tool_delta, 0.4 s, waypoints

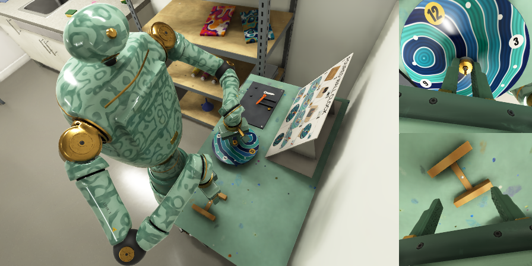R -113 804 290, -2 100 0, -61 -1 79, 80. L 1 843 515, 0 100 -1, -97 0 -25, 20. Base. Camera 903, -15 82 56, 98 18 0

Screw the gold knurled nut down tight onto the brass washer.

R500500500 L498499499501499496513 B500500500
